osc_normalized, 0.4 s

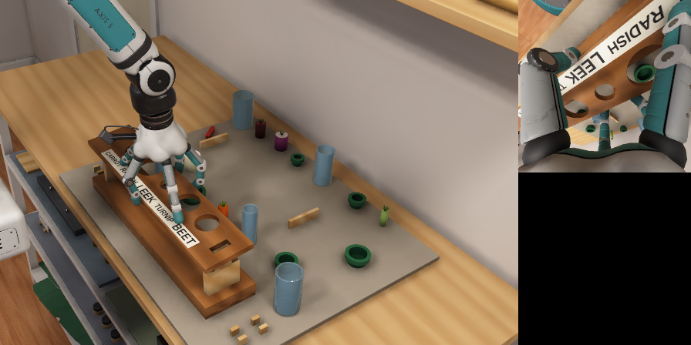R 455 -9 990, 9 1 -100, 100 2 9, 100, tips 0 -65 146, 107 -36 134, 31 44 147, -32 44 146, -108 -36 133. Base. Camera 3 -905 1729, 49 65 -58, 82 -58 4

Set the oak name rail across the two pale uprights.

[0.009, 0.039, -0.013, 0.003, 0.006, 0.007, -0.07, 0.000, 0.000, 0.000, 0.000, 0.000, 0.000, 0.006, 0.004, 0.006, -0.008, 0.001, 0.000, 0.000, 0.000, 0.000, 0.000, 0.000, 0.000]
